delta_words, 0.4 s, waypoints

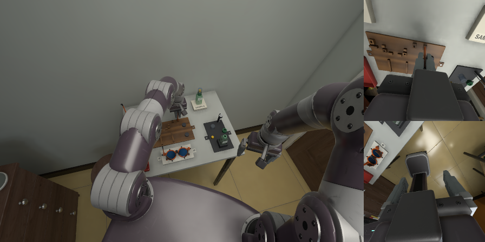R 267 621 254, 0 100 0, 96 0 -29, 94. L -25 856 604, 0 100 0, 97 0 24, 9. Base. Camera 933, 0 84 55, 100 0 0

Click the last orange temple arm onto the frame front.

R right 0 L left 1 up 10 tipaway 0 close 9 B500500500
